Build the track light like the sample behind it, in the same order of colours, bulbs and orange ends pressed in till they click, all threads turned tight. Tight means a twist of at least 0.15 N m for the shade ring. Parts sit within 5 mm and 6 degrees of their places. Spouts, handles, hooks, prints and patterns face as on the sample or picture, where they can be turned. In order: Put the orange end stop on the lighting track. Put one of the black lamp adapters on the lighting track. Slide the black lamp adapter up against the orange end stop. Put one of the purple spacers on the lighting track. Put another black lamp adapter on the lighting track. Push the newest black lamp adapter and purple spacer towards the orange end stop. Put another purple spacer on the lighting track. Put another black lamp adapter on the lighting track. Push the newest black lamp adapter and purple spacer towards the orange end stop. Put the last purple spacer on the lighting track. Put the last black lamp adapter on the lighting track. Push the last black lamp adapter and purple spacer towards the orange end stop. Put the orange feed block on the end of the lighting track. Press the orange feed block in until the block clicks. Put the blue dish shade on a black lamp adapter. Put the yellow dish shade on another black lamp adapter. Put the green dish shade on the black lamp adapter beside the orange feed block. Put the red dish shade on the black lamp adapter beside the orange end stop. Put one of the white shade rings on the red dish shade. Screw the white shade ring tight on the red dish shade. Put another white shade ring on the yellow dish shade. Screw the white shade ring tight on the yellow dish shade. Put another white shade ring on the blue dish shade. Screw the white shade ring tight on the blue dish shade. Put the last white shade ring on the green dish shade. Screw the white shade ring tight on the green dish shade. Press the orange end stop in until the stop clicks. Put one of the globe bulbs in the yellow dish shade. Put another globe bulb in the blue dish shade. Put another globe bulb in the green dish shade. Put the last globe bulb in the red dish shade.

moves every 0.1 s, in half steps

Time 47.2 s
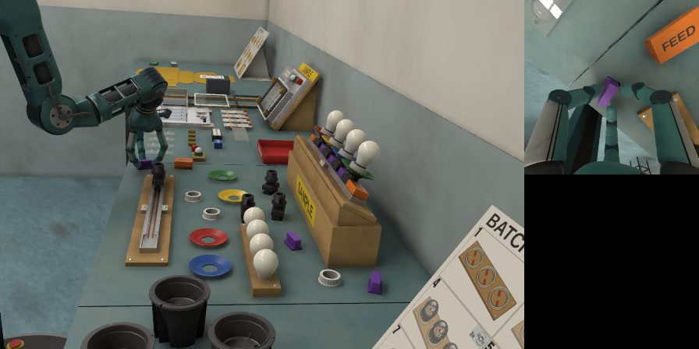C520 R425619600501600500546500411031t500476653i521512653m479512652e387573538

Rt500506500i495497500m505497500
Rt500505498i494497497m505497498
Rt500507496i491495494m509495495
R500498500t500510495i488493494m512493494
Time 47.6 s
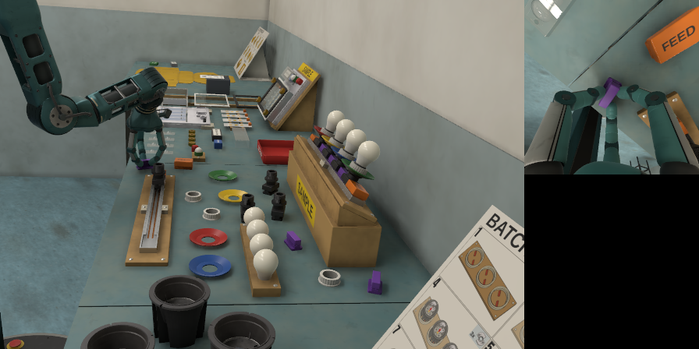C520 R425619600501600500546500411019t500481652i515508651m485509651e387573538

R500486500i491495496m510494495
R500468498500502500500i491495496
R504442486500510500500
R506422471500520498500i493496496
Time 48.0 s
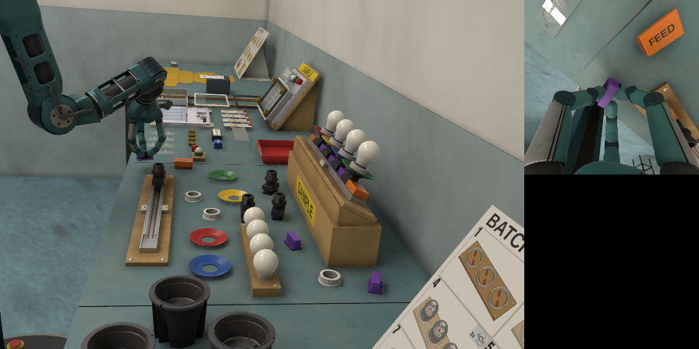C520 R426610598501600500542500409015t500480652i512507650m488507650e387573538

R513420439500536498500
R521430408500550498500
R526454385500558498500
R530476373500560498500
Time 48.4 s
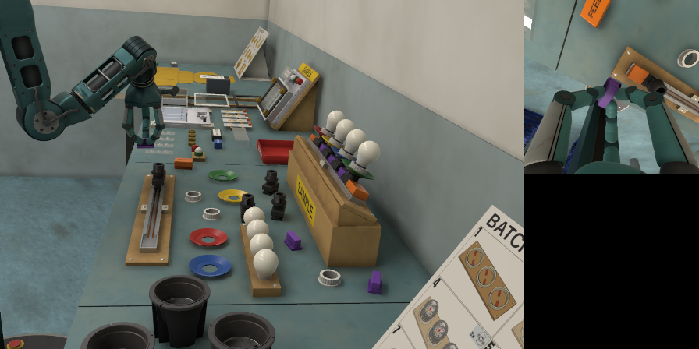C520 R430597578503600501507501400015t500480652i512507650m488507650e383574531

R531492367500562498500
R531500367500562498500
R531502367501562496500
R533502367501562496500
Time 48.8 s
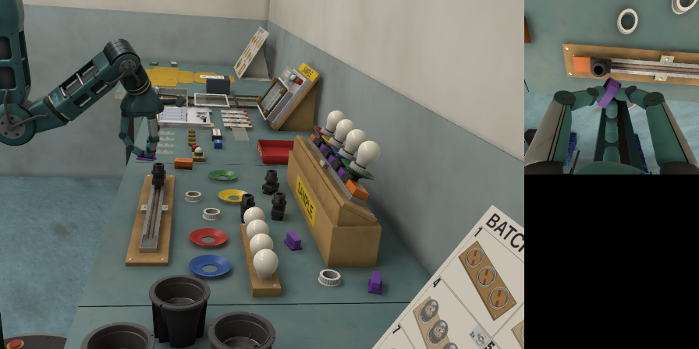C520 R436597550505600502463503407015t500480652i512507650m488507650e373575524

R533502367503562496500
R533502367503564496500
R531502365502562498500
R531502365502562498500
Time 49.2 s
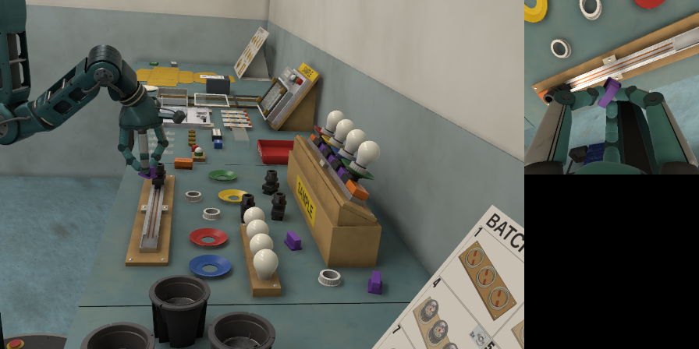C520 R442597522507600502426507433015t500480652i512507650m488507650e370575524

R533504365503562496500
R533508367503562496500
R530520369502560498500
R529534377502556498500
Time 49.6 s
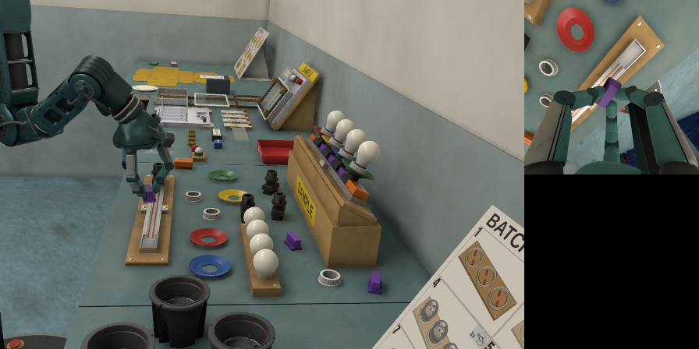C520 R448599495510599502405510471015t500480652i512507650m488507650e376575521

R523552404502540498500
R515562437500524498500
R508552469
R502534488498504500500i494495497m505496497
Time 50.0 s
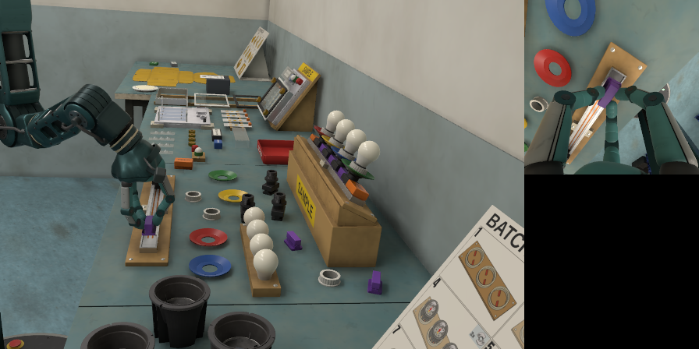C520 R451610483511599502402511486015t500480652i512507650m488507650e378575519

R500516498
Ri494495497m505496497
Ri494495496m505496497
Ri494495496m505496497
Ri494495496m505496497
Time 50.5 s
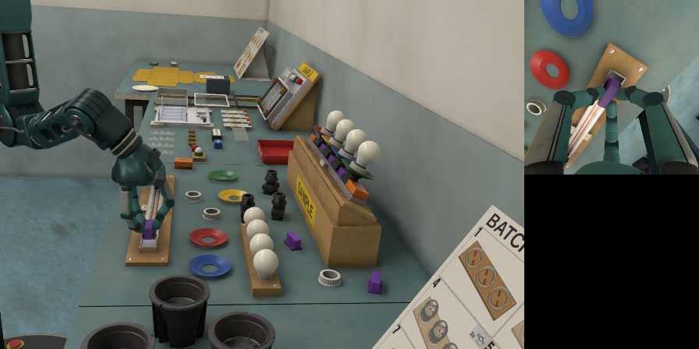C520 R451611483511599501401511487015t500480652i512507650m488507650e377575519

hold
hold
R498506500503500492500
R498510498504500484500
R498512498504500488500
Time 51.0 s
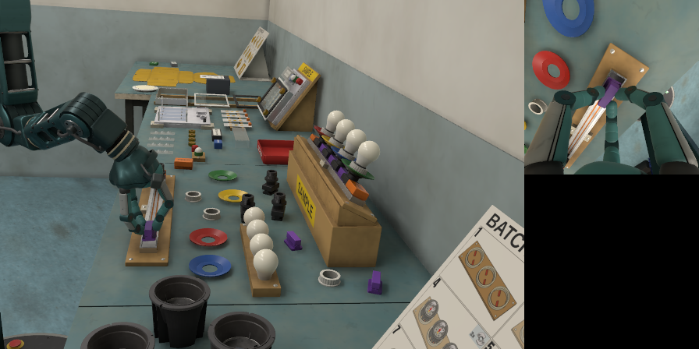C520 R451612483516599503402516487015t500480652i512507650m488507650e375575520

R500510500
R500510502
R500508500
R498506500
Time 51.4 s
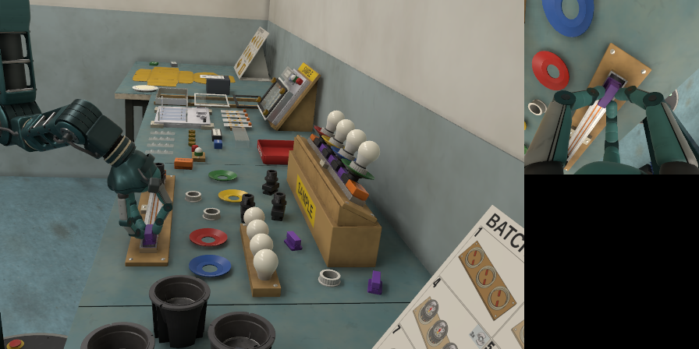C520 R451614483518598504403518487015t500480652i512507650m488507650e375575521

R496502499
R496500499
R496500499
R498504500499500504500
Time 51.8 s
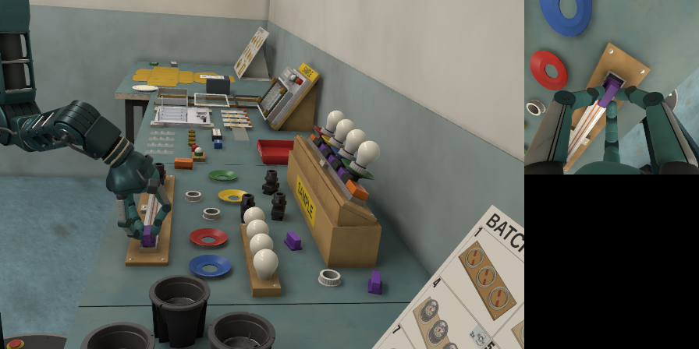C520 R450615483518598504403518487015t500480652i512507650m488507650e374575521

R502506500499500510500
R506510501498500514500
R506510501498500516500
R504506501
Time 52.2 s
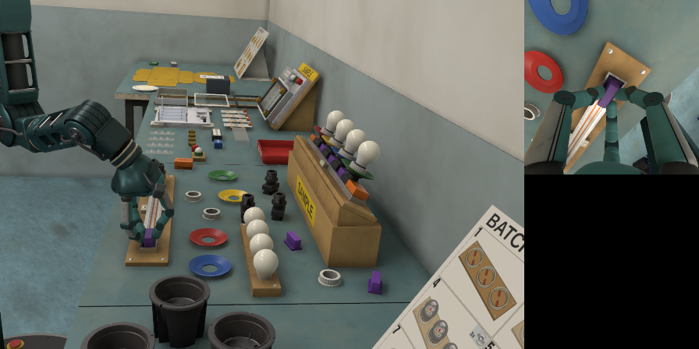C520 R451616483509600502401510487015t500480652i512507650m488507650e377575519

R502502500
hold
hold
hold
R499500510
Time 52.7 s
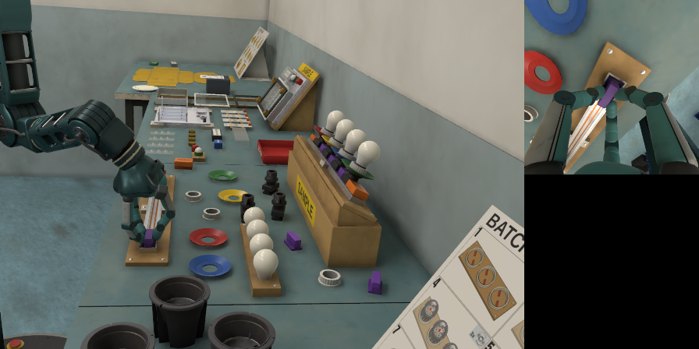C520 R451617483508600502401508487015t500480652i512507650m488507650e378575519

R497500520
R495500534
R494500546
R493500548
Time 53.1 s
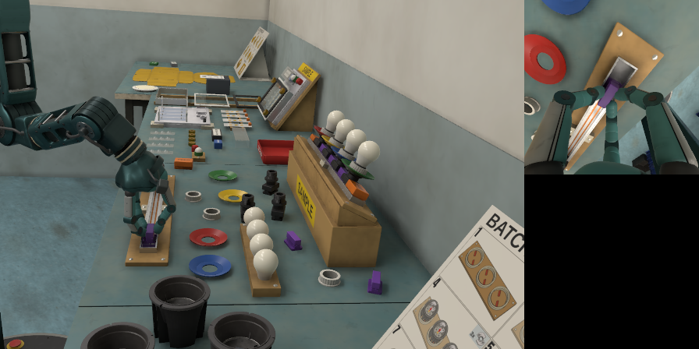C520 R450617491508600502401508487015t500480652i512507650m488507650e374575522

R494500540
R497500524
hold
hold
hold
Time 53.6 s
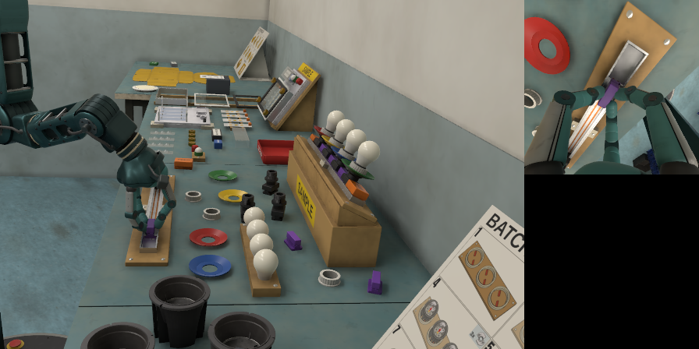C520 R449617495508600502401508487015t500480652i512507650m488507650e371575524

hold
Rt500505498i497498498m503498498
Rt500501500i499500500m501500500
R500500500500502500500t500499500i501501500m499501500
Rt500499500i502501500m498501500
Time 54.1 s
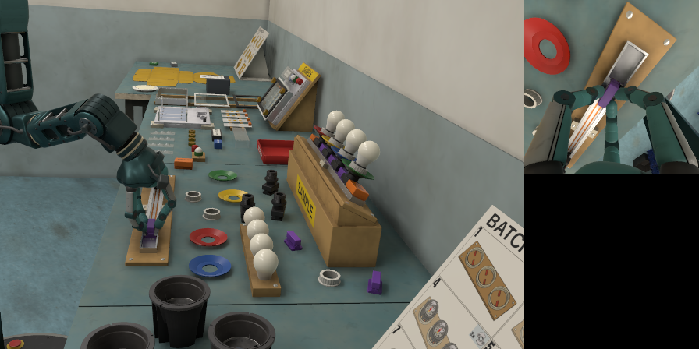C520 R449616495508600502401508487017t500478653i512507650m488507650e371575524

Rt500498499i502501500m498501500
R500498500t500498499i503502500m497502500
R500480500500502500500t500491500i511506502m489506502
R504462503500500500500t500489500i514508502m486508502
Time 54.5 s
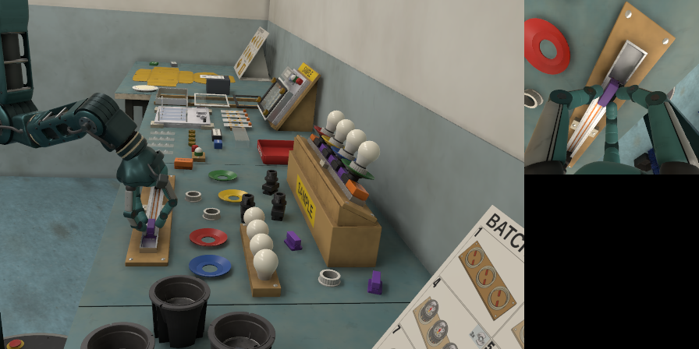C520 R449615495508600502401509488025t500475652i516509650m484509650e371575524

R522454515500494502500t500492500m488507502
R546456531497488504500i507504501
R578462551497480504500
R600470566497472504500i502501501m498501501
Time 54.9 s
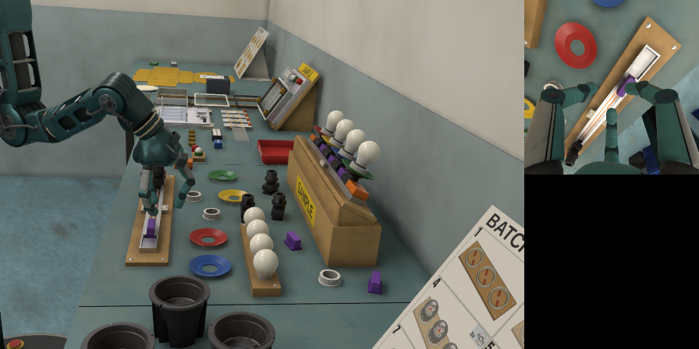C520 R458606501506600501402507480048t500467652i527516652m473516652e381575520

R611476574497468506500
R613482576497466506500
R613486576499466504500
R611490574499468504500
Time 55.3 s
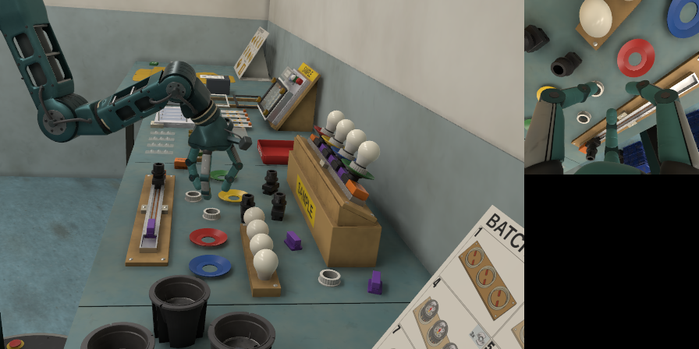C520 R482602517502600500410502457049t500467652i529516653m471517653e405569518

R598500564500474502500
R579510553500480500500
R546516531
R520516513500496498500
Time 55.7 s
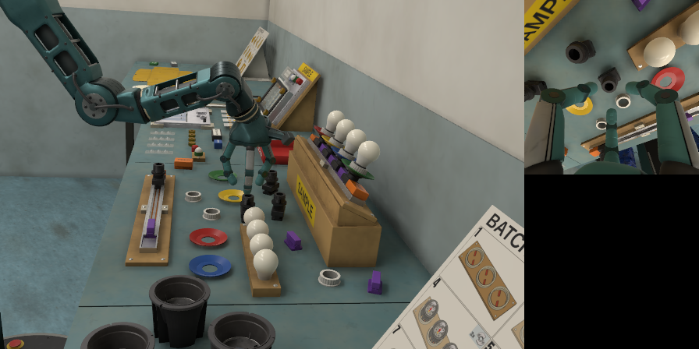C520 R499603528500600500417499444050t500467652i529516653m471517653e421560521

R504512501
hold
hold
hold
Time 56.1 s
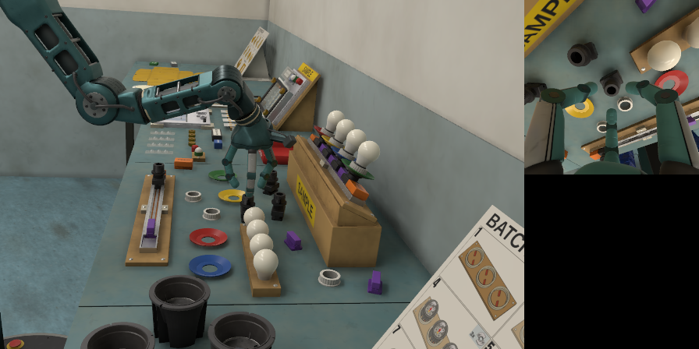C520 R500604528500600500418500443050t500467652i529516653m471517653e421560521

R500500500
hold
hold
R500516500t500505501i494497500m505497500
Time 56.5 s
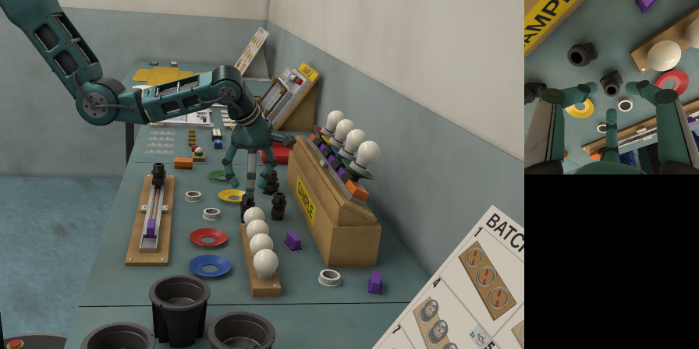C520 R500605528501600500418500443049t500467652i529516653m471517653e421560521

R502532500t500510501i490494500m510494500
R500538500t500511501i489494500m511494500
R500532500t500503499i496498499m503498499
R500520500t500509496i488493495m511493495
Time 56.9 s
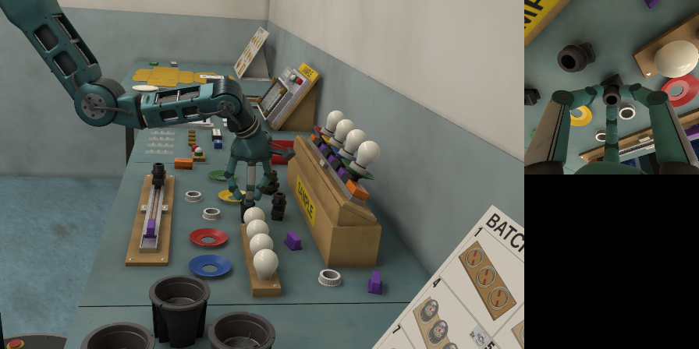C520 R500612528500600500418500443029t500476653i519511652m480511652e420561521

Rt500503499i498499499m502499499
Rt500509497i490494496m510494496
Rt500514495i483490491m518490491
Rt500519491i477486486m524486486
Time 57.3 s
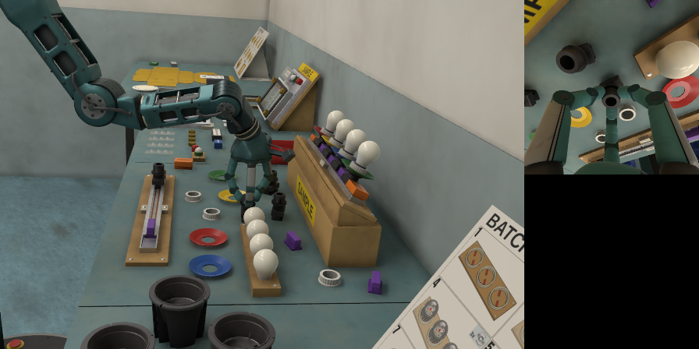C520 R500612528500600500418500443022t500480652i516509651m483510651e420561521

hold
hold
R500498500
R500486500
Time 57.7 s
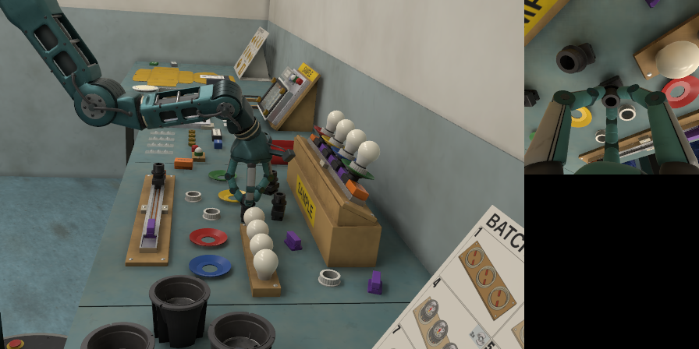C520 R500612528500600500418500443021t500480652i516509651m483510651e420561521

R496472497
R486450486
R470438472502500498500
R445440448503498496500
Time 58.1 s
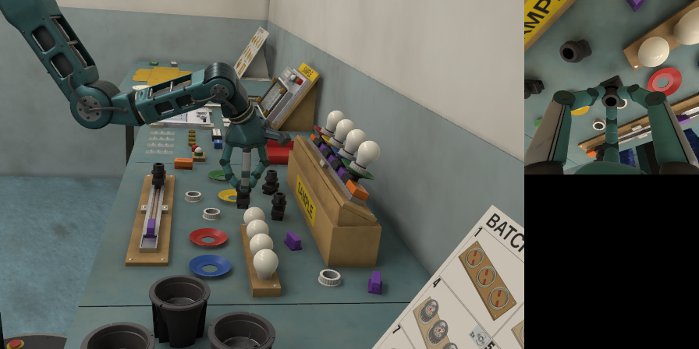C520 R496601524502600501418502443021t500480652i516509651m483510651e418562520

R423456427501496496500
R411474415501496496500
R405488412501496496500
R406498410501496496500
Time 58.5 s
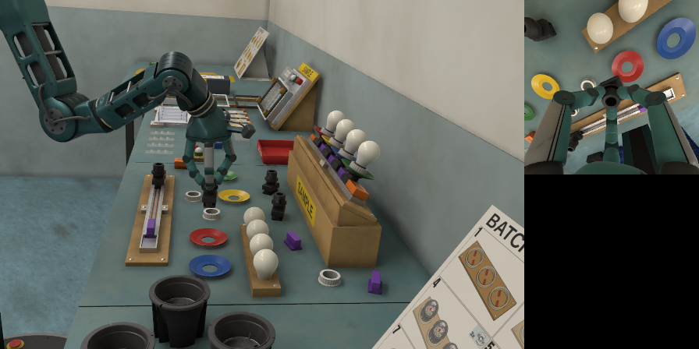C520 R477596506506600501419506441021t500480652i516509651m483510651e405568514

R407502410501498496500
R407510410501498496500
R409516415501496496500
R423528429
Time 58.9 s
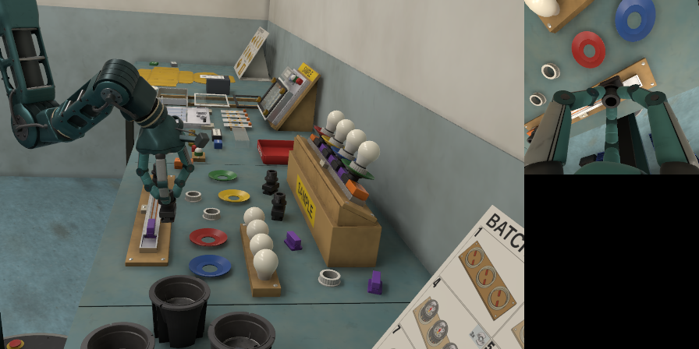C520 R457598489510599502421509440021t500480652i516509651m483510651e391572511

R443534446498498500500
R468532469
R488524488
hold
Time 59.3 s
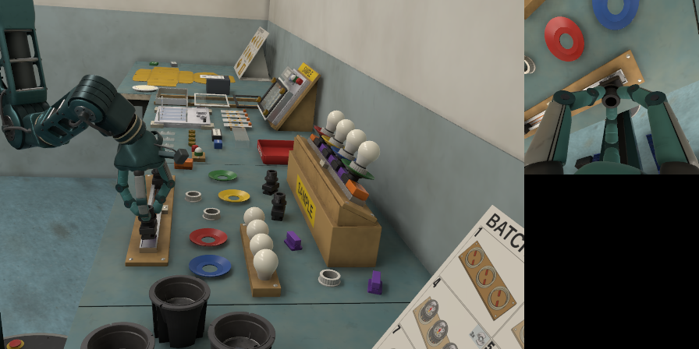C520 R451604483510599501421509439021t500480652i516509651m483510651e386573511

R500504500
hold
hold
hold
R502502498502494498500
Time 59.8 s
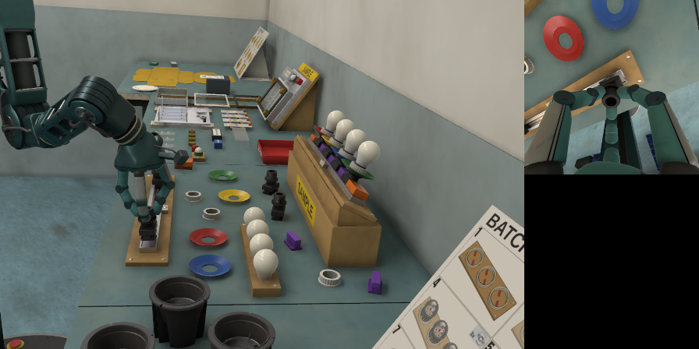C520 R451604483510599501421509439021t500480652i516509651m483510651e385573512

R503506496503488496500
R503508496500490498500
R500508498i478489487m523488486
R500508500
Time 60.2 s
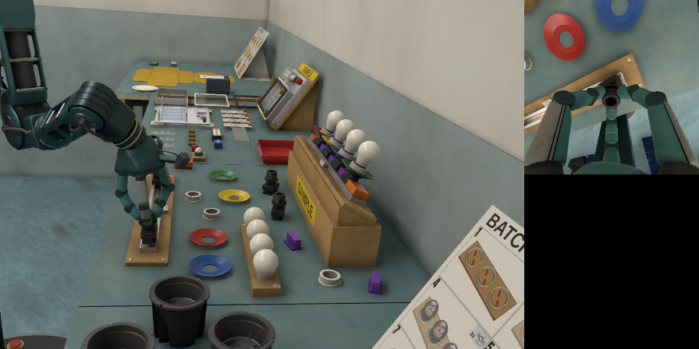C520 R452606482511599502425510434021t500480652i516509651m483510651e386573511

R500508502
R498506502
hold
R496500497
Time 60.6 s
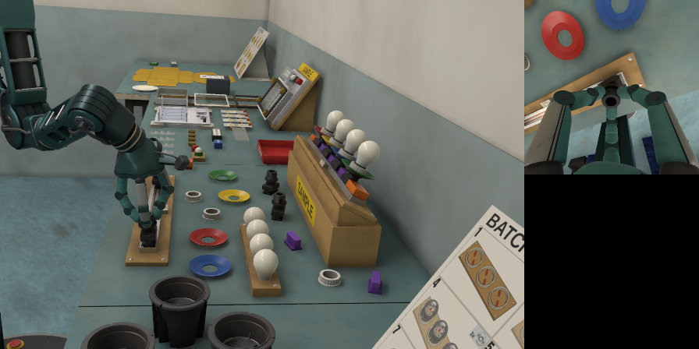C520 R451607483511599502425510435021t500480652i516509651m483510651e385573511

R496500497i478489487
R500504500499500504500i478489487
R504506503499500510500i478489487
R510510501498500514500i478489487
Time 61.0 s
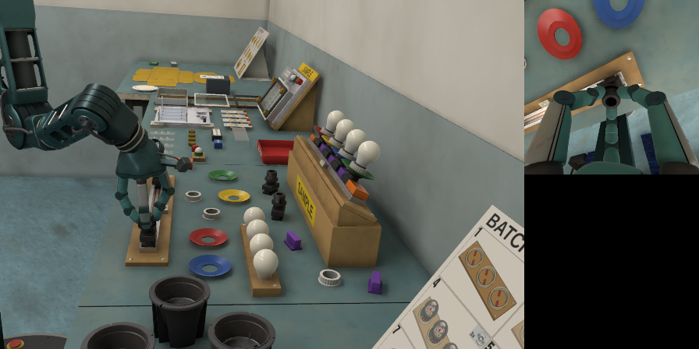C520 R452607482507600502425506434021t500480651i516509651m483510651e387573511

R512516504500500516500i478489487
R508514501i478489487m523488487
R504508501499500504500i478489487m522488487
R500504500i478489487m523488487
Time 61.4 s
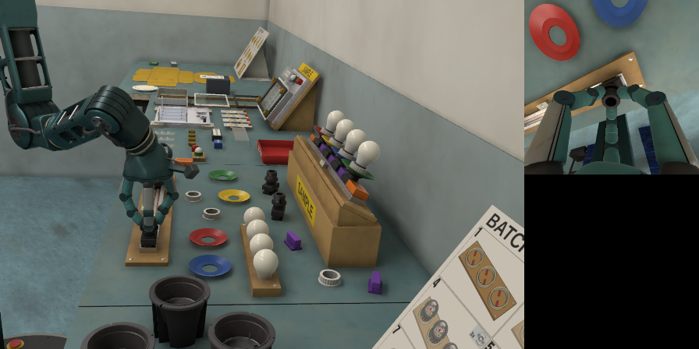C520 R453609483501600501425501434021t500480651i516509651m483510651e390572509

Ri478489487m523488487
Ri478489487m523488487
Ri478489488m523488487
Ri478490488m523488487
Rt500518491i478490488m523488487
R500500500i478490488m523488487
Ri478490488m523488487
Ri478490487m523488486
